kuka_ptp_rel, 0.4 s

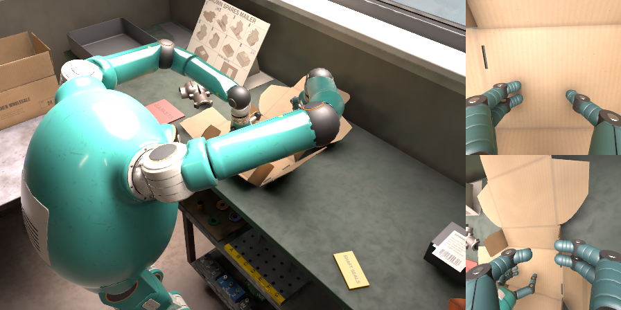R joints 110 54 -97 81 -68 48 -49, 616 -90 163, 28 38 -88, 11 -93 -36, 30, tips 0 -24 130, 12 23 130, -12 23 132. L joints 90 37 -81 96 -105 79 -10, 472 40 18, 12 2 -99, 1 -100 -2, 68, tips 0 44 143, 12 -42 144, -12 -40 144. Torso joints 464. Base. Camera -275 -849 982, 47 60 -64, 79 -62 0

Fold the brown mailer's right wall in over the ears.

R: PTP_REL {A1 -3.77, A2 -9.36, A3 2.20, A4 -14.89, A5 1.74, A6 1.16, A7 -6.20}
R: GRIP(29.8)
R: SET_middle({middle_x 0.0, middle_y -0.5, middle_z -1.1})
L: PTP_REL {A1 0.03, A2 0.00, A3 -0.01, A4 0.18, A5 -0.05, A6 0.06, A7 0.19}
L: GRIP(71.2)
L: SET_middle({middle_x 0.0, middle_y -1.6, middle_z -0.7})
